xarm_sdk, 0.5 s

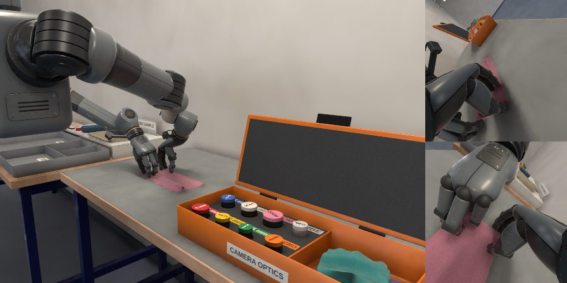R 581 166 17, -3 1 -100, 5 100 0, 39, tips 17 19 124, 26 75 125, 6 75 124, -13 40 66. L 494 171 18, 16 -7 -98, 6 100 -6, 40, tips 17 -18 123, 26 -74 125, 6 -75 125, -13 -40 67. Camera -159 -885 397, 67 71 -21, 73 -68 0
right.set_servo_cartesian([580.7, 165.6, 16.9, 179.7, -1.5, 177.1])
right.set_gripper_position(346)
right.move_thumb(16.7, 19.2, 123.7)
right.move_index(26.1, 74.7, 124.6)
right.move_middle(5.6, 74.8, 124.4)
right.move_ring(-13.1, 40.2, 66.3)
left.set_servo_cartesian([493.9, 171.3, 18.1, -176.6, 9.7, 176.9])
left.set_gripper_position(353)
left.move_thumb(16.6, -18.2, 123.1)
left.move_index(26.0, -74.4, 125.0)
left.move_middle(5.6, -74.7, 124.6)
left.move_ring(-13.1, -39.9, 66.5)

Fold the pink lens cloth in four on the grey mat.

right.set_servo_cartesian([580.8, 158.7, 14.9, 179.6, -1.5, 177.1])
right.set_gripper_position(188)
right.move_thumb(16.4, 28.3, 123.8)
right.move_index(25.6, 65.0, 124.6)
right.move_middle(5.6, 65.1, 124.4)
right.move_ring(-13.3, 40.6, 66.2)
left.set_servo_cartesian([493.2, 164.3, 15.6, -176.2, 9.5, 177.0])
left.set_gripper_position(157)
left.move_thumb(17.2, -23.8, 124.1)
left.move_index(24.5, -61.4, 125.1)
left.move_middle(5.6, -64.7, 124.6)
left.move_ring(-13.3, -39.7, 66.7)
